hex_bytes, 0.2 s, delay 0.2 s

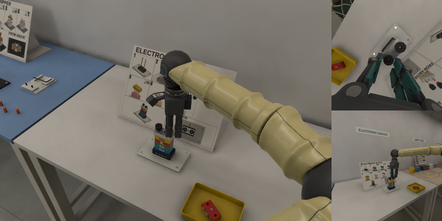R 30 602 630, 0 100 0, 9 0 100, 31. Base. Camera 744, 0 64 77, 100 -1 0

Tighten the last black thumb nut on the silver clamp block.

7FD8127FE8057FE6A6FFF800800800
